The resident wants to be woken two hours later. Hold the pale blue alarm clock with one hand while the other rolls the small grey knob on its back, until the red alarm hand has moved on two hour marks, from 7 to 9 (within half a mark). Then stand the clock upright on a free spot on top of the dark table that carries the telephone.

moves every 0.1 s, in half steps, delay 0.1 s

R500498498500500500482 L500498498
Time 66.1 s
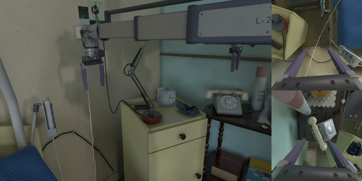C517 R661558538500600500430500429080e658496513 L451558456500600500430500429080e468496438

R473498506500516500500
R432498516500540500500
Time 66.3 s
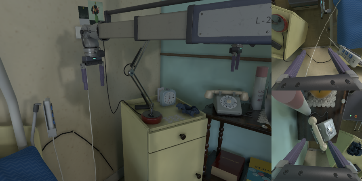C517 R658558539500600500425500434080e657496513 L451558455500600500430500429080e468496438

R400498523500558500500
R390498523500564500500
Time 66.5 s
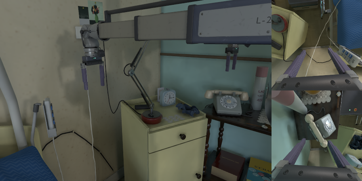C517 R647558542501600500412500452080e648496516 L451558455500600500430500429080e469496438

R392498519500564500500
R390498515502564502500
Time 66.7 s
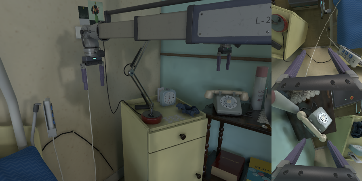C517 R636558543501600500404501473063e639496518 L451558456500600500430500429080e469496438

R391498511502564502500
R391498505500562502500
